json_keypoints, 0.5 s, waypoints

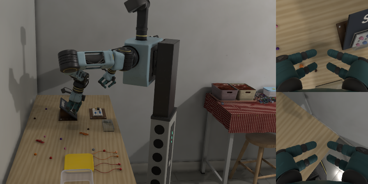R 412 -392 83, 39 -17 -91, -42 -91 -1, 21, tips 19 -19 109, 19 18 109, -19 18 109, -19 -18 109. L 382 172 80, 23 3 -97, 16 -99 1, 21, tips 19 19 109, 19 -19 109, -19 -19 109, -19 19 109. Base. Camera -456 1812 765, 26 -92 -29, -96 -29 6
{"right": {"points": [365.5, -371.2, 192.0, 420.5, -373.4, 83.5, 403.4, -410.6, 83.2], "thumb": [18.6, -18.7, 109.3], "index": [18.6, 18.5, 109.2], "middle": [-18.6, 18.5, 109.0], "ring": [-18.6, -18.5, 109.2]}, "left": {"points": [354.3, 168.5, 196.4, 385.5, 151.8, 79.9, 378.8, 192.1, 79.5], "thumb": [18.6, 18.6, 109.3], "index": [18.6, -18.6, 109.0], "middle": [-18.6, -18.7, 109.3], "ring": [-18.6, 18.6, 108.9]}, "base": [0.0, 0.0, 0.000]}

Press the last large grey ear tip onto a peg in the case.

{"right": {"points": [365.3, -370.0, 192.4, 420.3, -372.4, 83.8, 403.1, -409.6, 83.6], "thumb": [18.6, -18.8, 109.2], "index": [18.6, 18.5, 109.1], "middle": [-18.6, 18.1, 108.7], "ring": [-18.6, -19.0, 109.2]}, "left": {"points": [363.1, 372.3, 192.5, 417.4, 375.5, 83.5, 399.9, 412.6, 83.7], "index": [18.6, -18.9, 109.5], "middle": [-18.6, -18.8, 109.7], "ring": [-18.6, 19.0, 109.7]}}
